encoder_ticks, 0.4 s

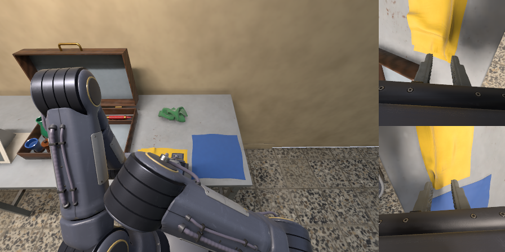R joints -77 74 -38 116 -24 -3 -5, 392 49 71, 49 -1 -87, 87 -4 49, 31. L joints -12 47 -29 137 -7 -31 -90, 393 239 70, 48 2 -88, -88 -3 -48, 30. Torso joints 593. Base. Head 0 52. Camera 47 2 800, 62 0 -78, 0 -100 0
1170,2894,1620,3370,1779,2017,1988,31,1911,2582,1721,3603,1973,1692,1030,30,593,0,0,2048,2048,2635

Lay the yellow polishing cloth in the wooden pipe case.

1492,2672,1847,3290,1719,2291,1829,40,1843,2477,1693,3475,2009,2108,1061,40,593,0,0,2048,2048,2636
